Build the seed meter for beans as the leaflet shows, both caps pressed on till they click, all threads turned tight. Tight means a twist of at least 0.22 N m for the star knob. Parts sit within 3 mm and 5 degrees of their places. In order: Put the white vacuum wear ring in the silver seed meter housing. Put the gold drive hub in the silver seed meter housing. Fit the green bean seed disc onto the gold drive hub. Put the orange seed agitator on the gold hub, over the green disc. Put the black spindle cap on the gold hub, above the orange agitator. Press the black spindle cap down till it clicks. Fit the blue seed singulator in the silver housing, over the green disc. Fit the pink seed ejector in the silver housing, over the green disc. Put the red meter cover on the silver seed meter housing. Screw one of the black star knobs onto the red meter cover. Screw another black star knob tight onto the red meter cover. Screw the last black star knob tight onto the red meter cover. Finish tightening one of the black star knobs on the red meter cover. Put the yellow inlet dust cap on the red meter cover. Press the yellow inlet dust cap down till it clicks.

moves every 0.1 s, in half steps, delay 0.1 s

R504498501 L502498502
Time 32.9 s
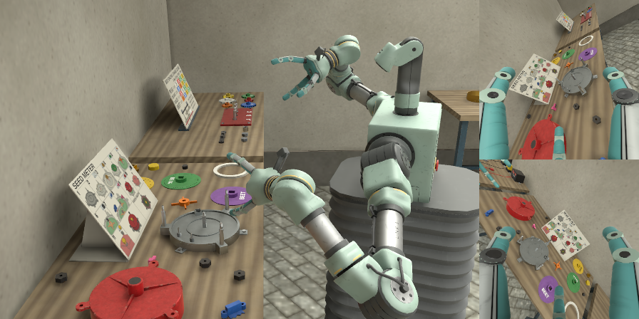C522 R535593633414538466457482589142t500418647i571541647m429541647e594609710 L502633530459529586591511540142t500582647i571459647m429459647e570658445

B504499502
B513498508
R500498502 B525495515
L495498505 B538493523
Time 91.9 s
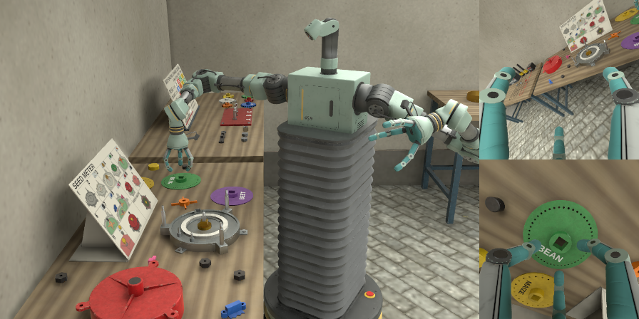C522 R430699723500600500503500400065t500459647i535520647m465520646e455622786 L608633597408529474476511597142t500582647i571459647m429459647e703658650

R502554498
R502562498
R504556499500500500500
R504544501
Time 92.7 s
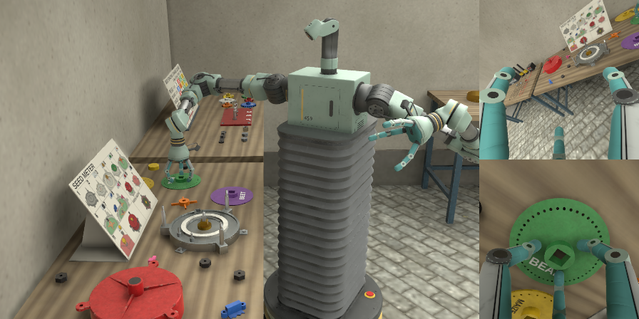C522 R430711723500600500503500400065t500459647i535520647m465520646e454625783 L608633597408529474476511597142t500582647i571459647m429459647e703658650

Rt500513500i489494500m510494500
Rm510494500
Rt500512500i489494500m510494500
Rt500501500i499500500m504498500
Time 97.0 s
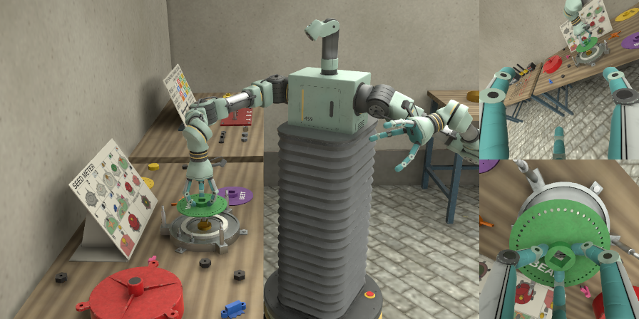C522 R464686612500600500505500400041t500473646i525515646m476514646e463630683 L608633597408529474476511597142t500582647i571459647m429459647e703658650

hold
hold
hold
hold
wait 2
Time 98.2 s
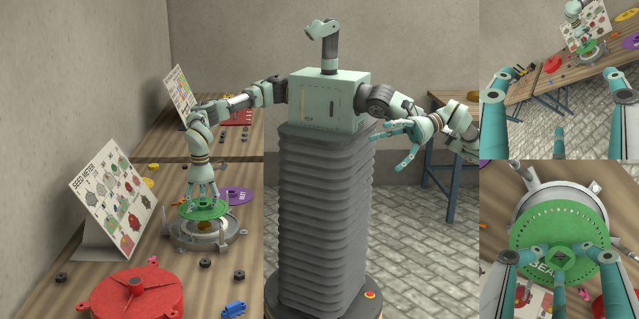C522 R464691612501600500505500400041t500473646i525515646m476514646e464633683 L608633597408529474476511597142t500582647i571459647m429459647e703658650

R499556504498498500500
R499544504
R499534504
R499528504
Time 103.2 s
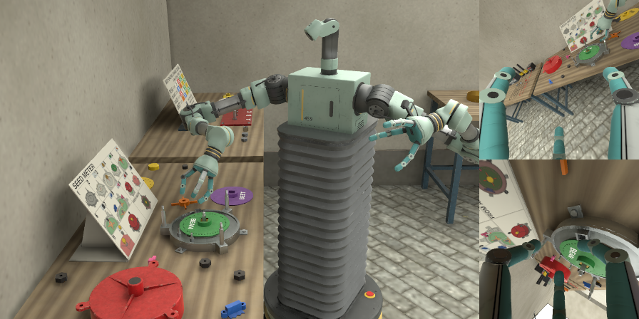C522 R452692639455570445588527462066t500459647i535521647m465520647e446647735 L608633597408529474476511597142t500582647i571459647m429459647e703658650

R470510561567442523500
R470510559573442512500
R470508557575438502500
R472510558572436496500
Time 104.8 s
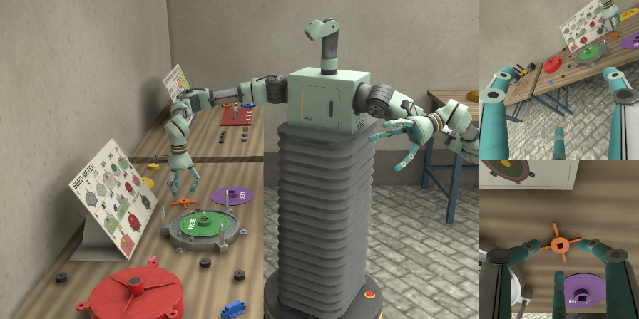C522 R439699668500600500553500585066t500459647i535521647m465520647e443633738 L608633597408529474476511597142t500582647i571459647m429459647e703658650

R500498502
R500508502
R502528502
R504548501
R504562501
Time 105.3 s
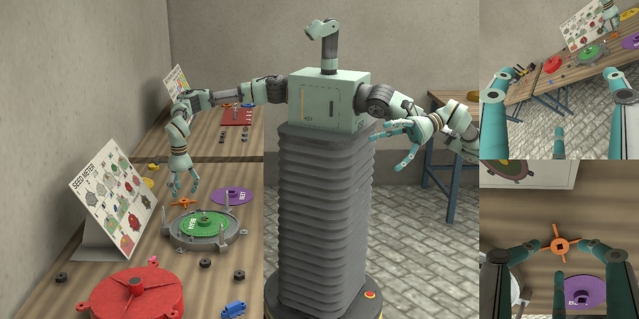C522 R439702668500600500553500585066t500459647i535521647m465520647e444634738 L608633597408529474476511597142t500582647i571459647m429459647e703658650

R504560499
R504552501
R504536501
R502520502
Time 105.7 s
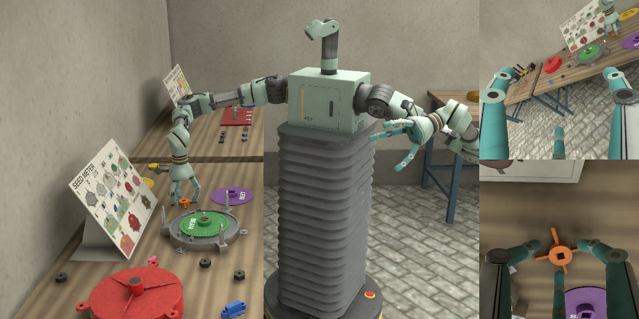C522 R440711667500600500553500585066t500459647i535521647m465520647e444639737 L608633597408529474476511597142t500582647i571459647m429459647e703658650

hold
hold
Rt500509500i492495500m508495500
Rt500513500i489493500m511494500
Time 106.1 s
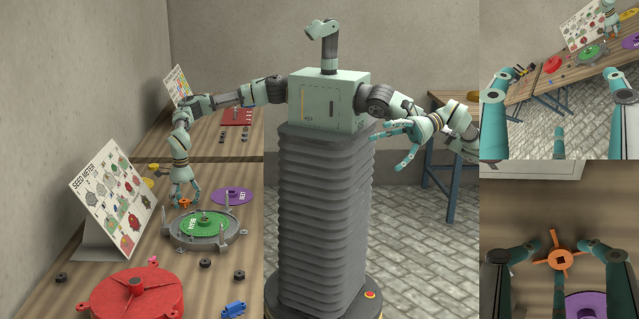C522 R440712667500600500553500585063t500461647i534520647m466520647e444639737 L608633597408529474476511597142t500582647i571459647m429459647e703658650

Rt500513500i489493500m511494500
Rt500513500i489493500m511493500
Rt500513500i488494500m511493500
Rt500503498i494497497m506497497
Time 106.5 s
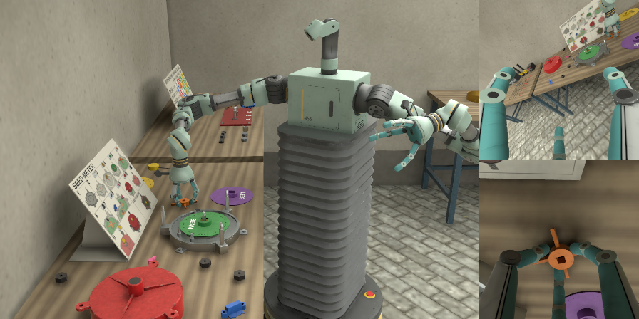C522 R440712667500600500553500585036t500477648i524513648m476513648e444639737 L608633597408529474476511597142t500582647i571459647m429459647e703658650

Rt500511493i481490489m519490489
Rt500522485i468482477m532482477
Rt500529483i462480472m538480472
Rt500528484
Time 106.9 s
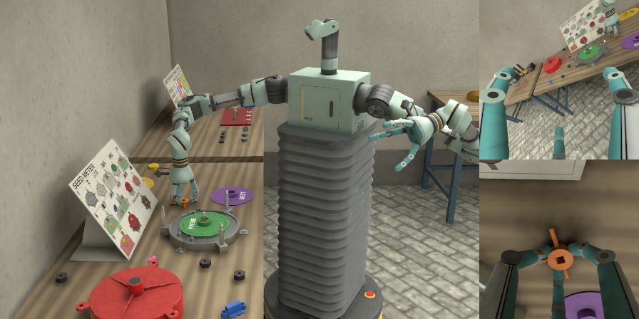C522 R439712667500600500553500585033t500478645i523511646m477512646e444639736 L608633597408529474476511597142t500582647i571459647m429459647e703658650

hold
hold
R502474502t500526485
R502448498500502500500
R507416483500506500500
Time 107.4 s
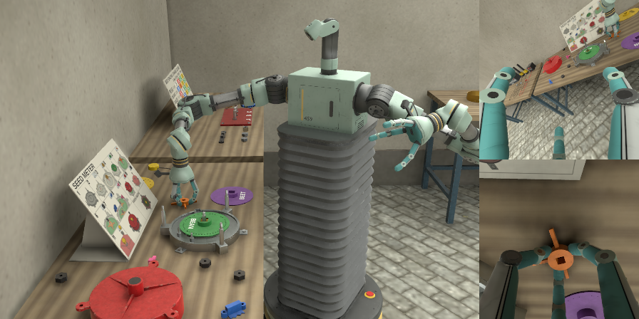C522 R440711667500600500553500585032t500478645i523511646m478512646e444638737 L608633597408529474476511597142t500582647i571459647m429459647e703658650

R515396464500510500500
R528394438500512500500
R536402417500514500500
R544420401500514500500
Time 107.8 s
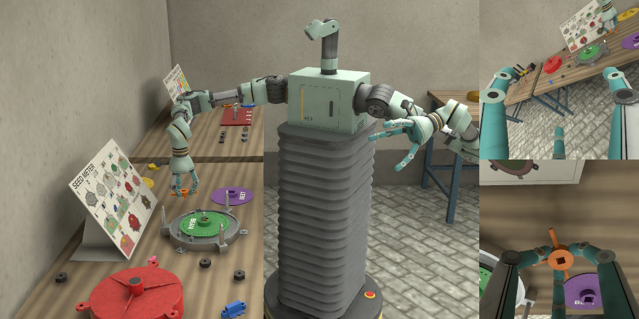C522 R442697662500600500557500582032t500478645i523511646m478512646e444632731 L608633597408529474476511597142t500582647i571459647m429459647e703658650

R548436389500516500500
R554454382500516500500
R554466378500516500500
R557476377500514500500
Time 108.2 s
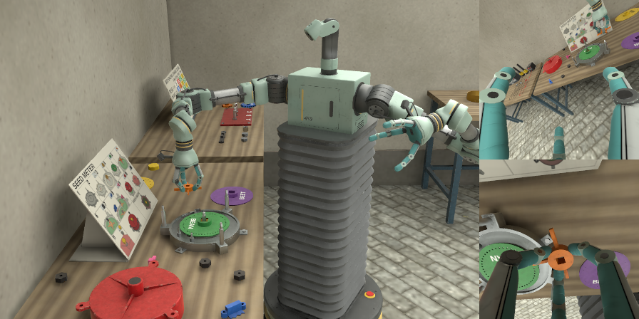C522 R449688645500600500563500577032t500478645i523511646m478512646e447627713 L608633597408529474476511597142t500582647i571459647m429459647e703658650

R555484376500514500500i462482473
R555490374500514500500
R555494376500514500500
R550496390498514500500
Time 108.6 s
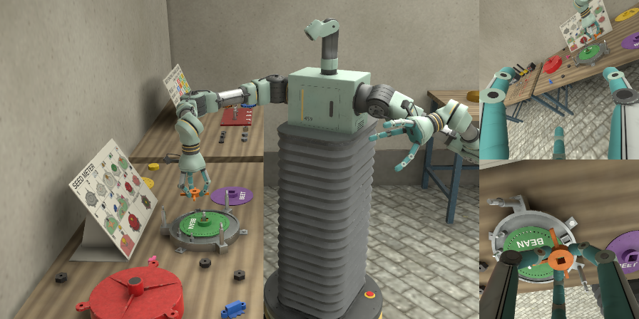C522 R457686626500600501569499572032t500478645i523512646m477512646e455626694 L608633597408529474476511597142t500582647i571459647m429459647e703658650

R542496408498512502500
R528496440
hold
hold
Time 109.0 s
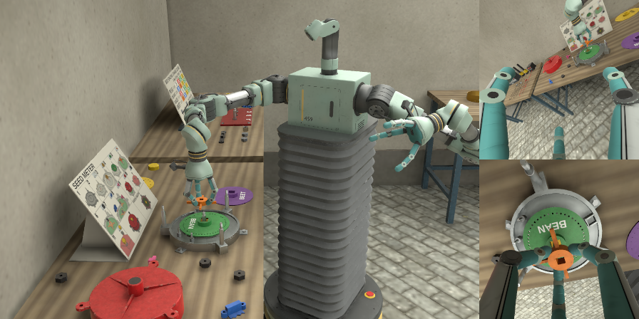C522 R463686612500600500573500568032t500478645i523512646m477512646e463626683 L608633597408529474476511597142t500582647i571459647m429459647e703658650

hold
hold
hold
R502520500500500498500
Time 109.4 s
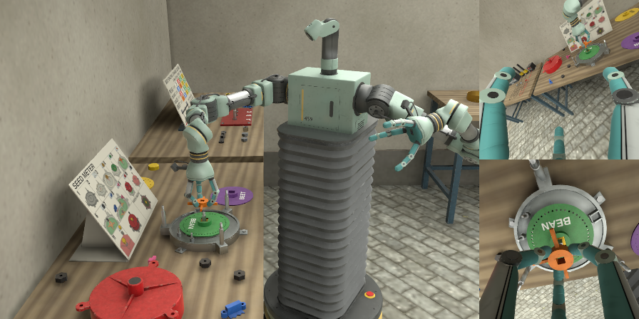C522 R463686611500600500573500568032t500478645i523512646m477512646e463626682 L608633597408529474476511597142t500582647i571459647m429459647e703658650

R504538501503502496500
R504548503
R502544502
R499534504
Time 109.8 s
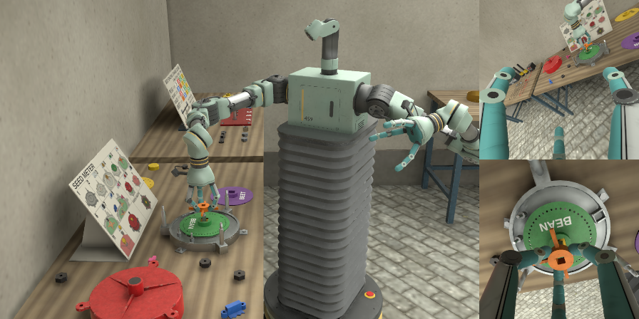C522 R464692611501600501574498567032t500478645i523512646m477512646e465630681 L608633597408529474476511597142t500582647i571459647m429459647e703658650

R501530504
R499528504
R499526504
R500526502
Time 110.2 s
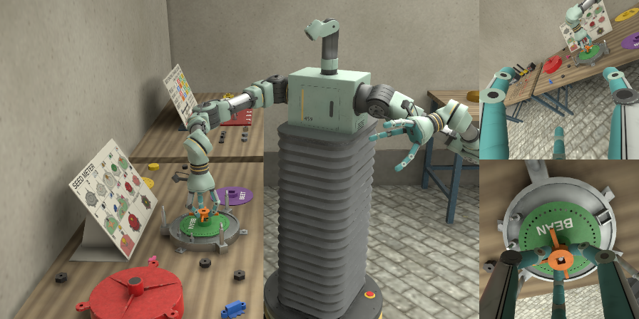C522 R464696611501600501574498567032t500478645i523512646m477512646e465633681 L608633597408529474476511597142t500582647i571459647m429459647e703658650

R500524502
R500516502
hold
hold
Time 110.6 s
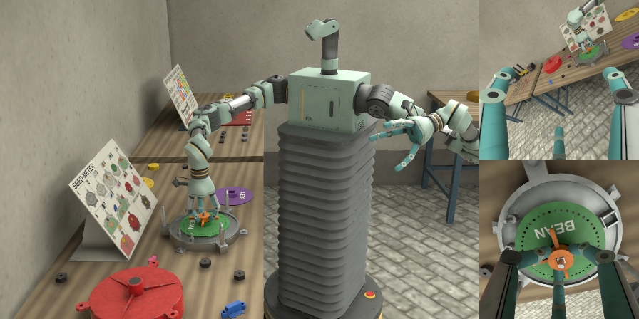C522 R464699611501600501574498567032t500478644i523512646m477512646e466634681 L608633597408529474476511597142t500582647i571459647m429459647e703658650

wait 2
Rt500513494i478490489m521489489
Rt500499500i499500500m501500500
Rt500499500i501501500m499501500
Rt500498500i502501500m498501500
R501502504t500497500i502501500m497502500
Rt500491501i506504500m494504500
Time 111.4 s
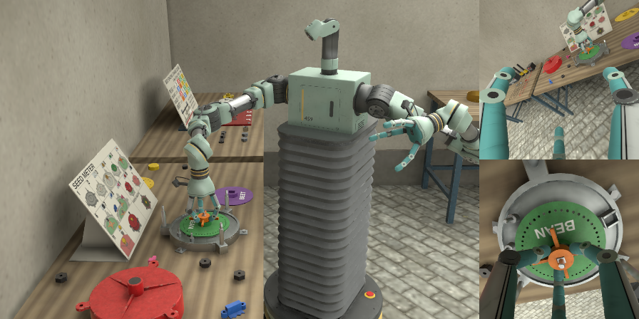C522 R464700611501600501574498567038t500476645i525513646m475513646e466635681 L608633597408529474476511597142t500582647i571459647m429459647e703658650

Rt500490501i507505500m494504500
Ri505505500
Rt500496501i502502500
hold
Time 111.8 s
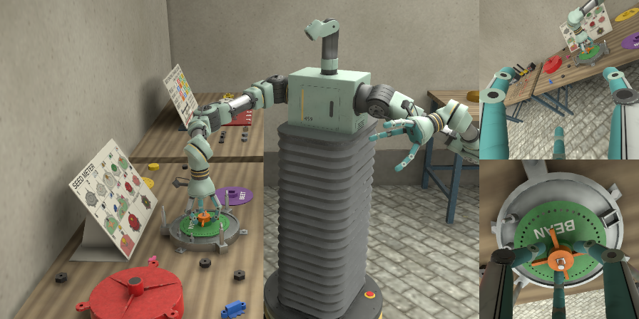C522 R464700611501600501574498567054t500466646i532518647m469517646e466635681 L608633597408529474476511597142t500582647i571459647m429459647e703658650

R500490502
R500480502t500499500
R500462502
R499442504498500502500e494462499
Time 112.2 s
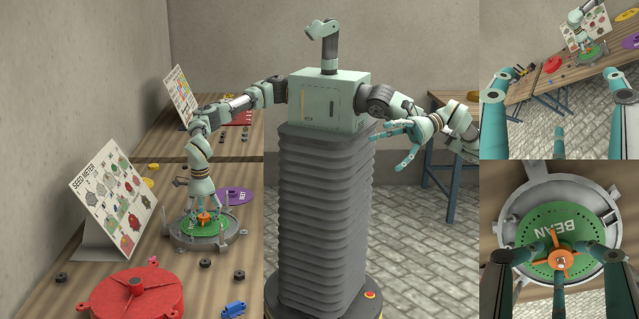C522 R464698611501600501574498567056t500464646i532518647m469518646e465634681 L608633597408529474476511597142t500582647i571459647m429459647e703658650

R499428504
R499424504
R501436504
R499458504
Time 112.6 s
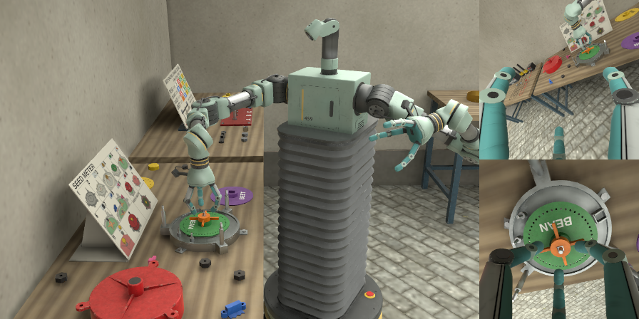C522 R464688611500600500574500567056t500464646i532518647m469518646e464627682 L608633597408529474476511597142t500582647i571459647m429459647e703658650

hold
R499490504
hold
hold
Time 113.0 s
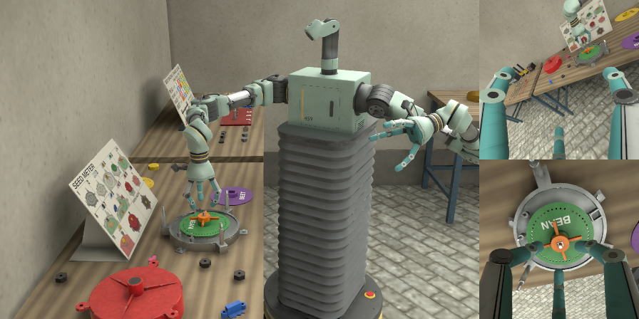C522 R464686611501600500574499567056t500464646i532518647m469518646e464625682 L608633597408529474476511597142t500582647i571459647m429459647e703658650

hold
R489500524491500506500t500505500i496498500m504498500
R476502548484500511500
R459506584474500519500t500505500i496498500m504498500
R450508609467500524500t500505500i496498500m504498500
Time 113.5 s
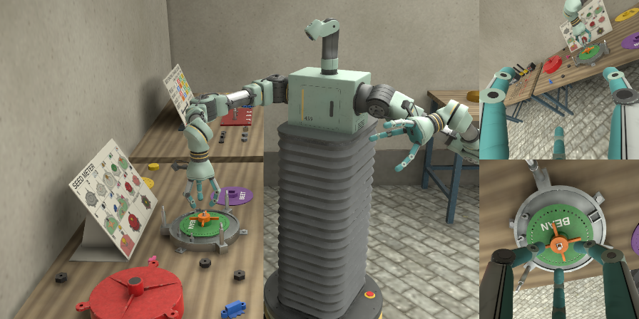C522 R462686614497600496574505567049t500468646i529516646m472516646e458626690 L608633597408529474476511597142t500582647i571459647m429459647e703658650

R445510624462500529500t500504500i496498500m504498500
R446510630461500533500t500501500i499500500m501500500
R450510629463500536500t500508498i490494497m510494497
R454510630466500538500t500501500i498499500m502499500
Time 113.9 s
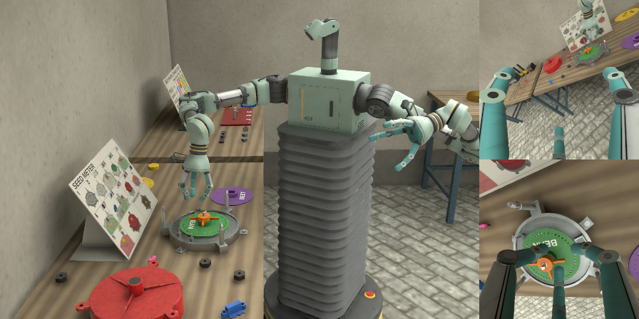C522 R453688631482596478571529564041t500472646i525515646m475514646e446630716 L608633597408529474476511597142t500582647i571459647m429459647e703658650

R457512628470502541500t500507498i491494497m509495497
R459512628474502542500t500497501i503501501m497502501
R461512627475504544500
R463510625479504547500m495503502
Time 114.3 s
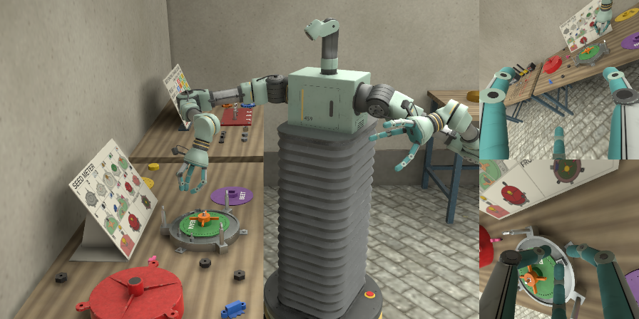C522 R446689650463585463563552557031t500476646i520511645m480511645e443633740 L608633597408529474476511597142t500582647i571459647m429459647e703658650

R468510624481506547500
R470510624485506548500
R471510629493508546500
R470510635500510541500
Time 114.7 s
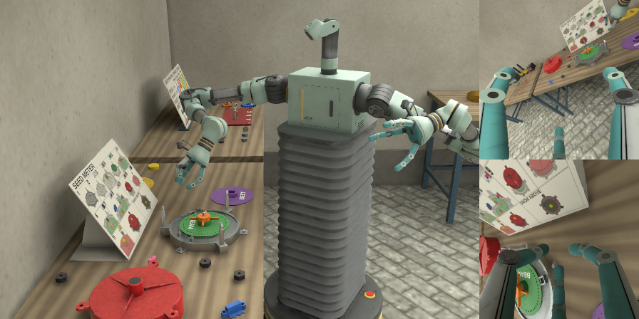C522 R440691668443570457550571549038t500473646i523513646m477514646e446636758 L608633597408529474476511597142t500582647i571459647m429459647e703658650

R469510639513510525500
R471508641523512509500
R474508635533512490500
R477508630537510479500
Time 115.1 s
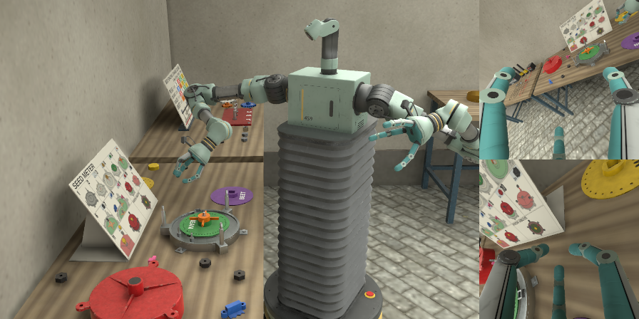C522 R435693689432564464543574551038t500473646i523513646m477514646e449632773 L608633597408529474476511597142t500582647i571459647m429459647e703658650

R480506624537508468500
R480506622536508464500
R484504623532506459500
R486504624528506459500
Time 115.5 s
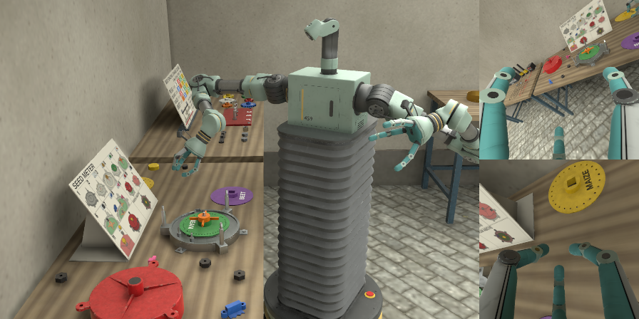C522 R432695708441579481555556562038t500473646i523513646m477514646e455624786 L608633597408529474476511597142t500582647i571459647m429459647e703658650

R488506626525504456500e552462577
R489506628523504454500e555466576
R491508631520502451500
R495506631516502450500
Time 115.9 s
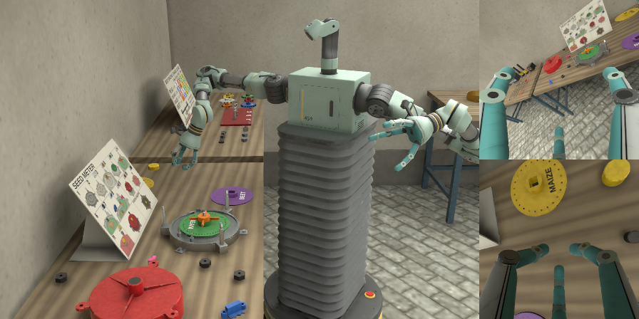C522 R430697727460592494567533566038t500473646i523513646m476514646e463618798 L608633597408529474476511597142t500582647i571459647m429459647e703658650

R496506634510500449500
R498506634506500450500
R501506622503500456500e543480541
R502506604499500461500
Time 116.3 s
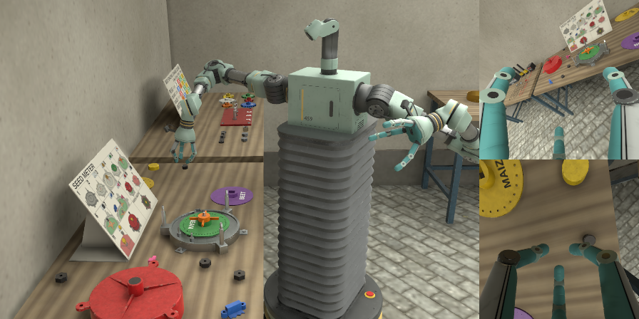C522 R430698747486599500573511567038t500473646i523513646m476514646e471613805 L608633597408529474476511597142t500582647i571459647m429459647e703658650

R503504570
R503500537499500485500
hold
hold
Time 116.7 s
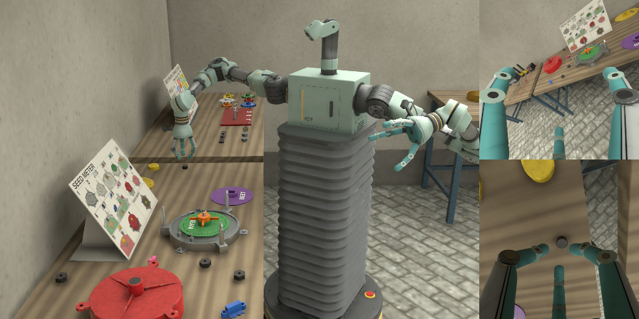C522 R430699758499600499574501567038t500473646i523513646m476514646e473613807 L608633597408529474476511597142t500582647i571459647m429459647e703658649

hold
R502498502
R502500502
R501516504
R499536504
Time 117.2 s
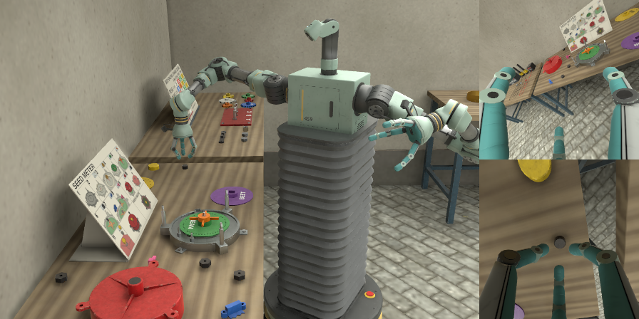C522 R431699758500600500574500567038t500473646i523513646m476514646e473613807 L608633597408529474476511597142t500582647i571459647m429459647e703658649

R499554504
R499562504
R499556504
R501544504
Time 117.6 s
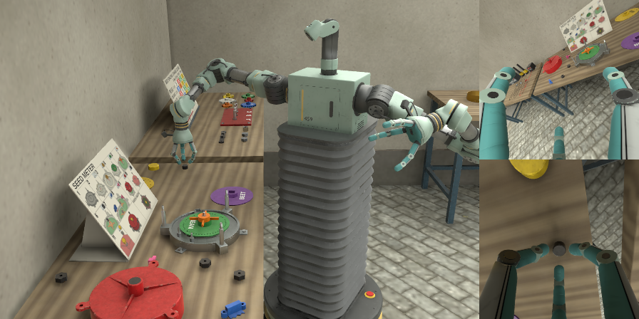C522 R430708759500600500574500567038t500473646i523513646m476514646e470615805 L608633597408529474476511597142t500582647i571459647m429459647e703658649

R501528504
hold
R502504500
Rt500504500i497499500m503498500
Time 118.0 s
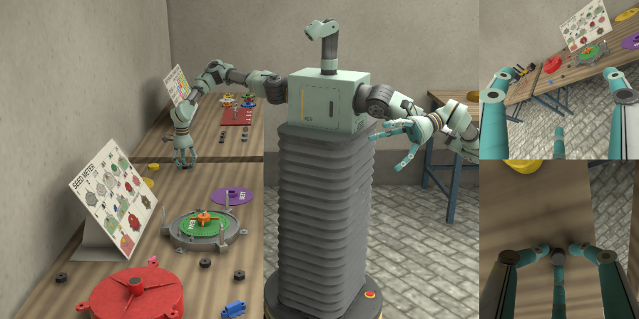C522 R430712759500600500574500567038t500473646i523513646m476514646e469616804 L608633597408529474476511597142t500582647i571459647m429459647e703658649

Rt500512500i490495500m510494500
Rm510494500
Rt500505500i491495500m509495500
Ri499500499m502499499
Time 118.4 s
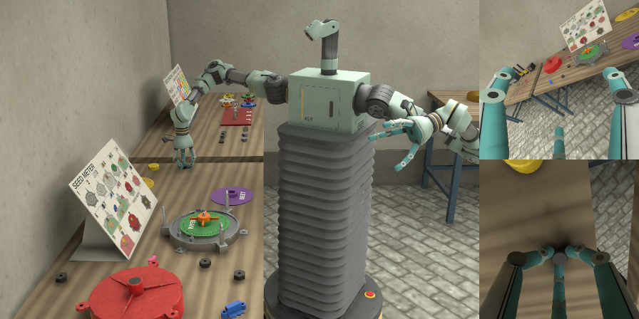C522 R430712759500600500574500567022t500482647i517510647m483510648e469616804 L608633597408529474476511597142t500582647i571459647m429459647e703658649

Rt500512494i485491491m516491490
Rt500525486i472484479m529483478
Rt500532479i464480469m537479468
Rt500530480i465481471m536479469
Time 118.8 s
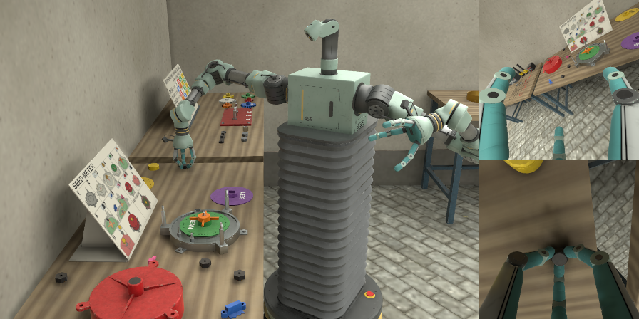C522 R430712759500600500574500567017t500485646i515508645m485509646e469616804 L608633597408529474476511597142t500582647i571459647m429459647e703658649

hold
hold
Ri465482472
hold
R502498498
